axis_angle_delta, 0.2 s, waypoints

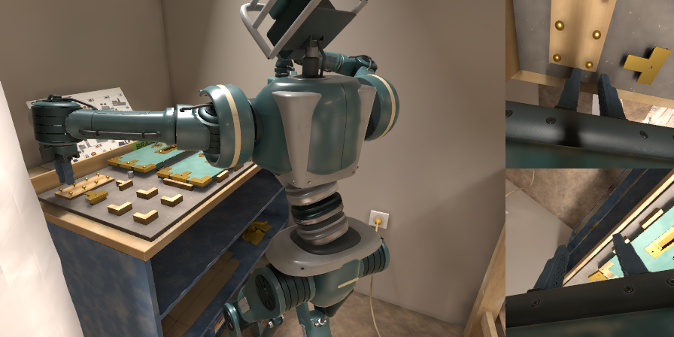R 359 -139 228, 0 0 -100, 0 100 0, 60. L 436 580 80, 0 1 -100, -81 -59 0, 24. Base. Camera -559 440 461, 83 -41 -39, -44 -90 -1

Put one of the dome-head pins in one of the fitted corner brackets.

right position: 0.0 0.0 0.0
left position: 0.3 -0.1 -1.7
base: 0.0 0.0 0.0
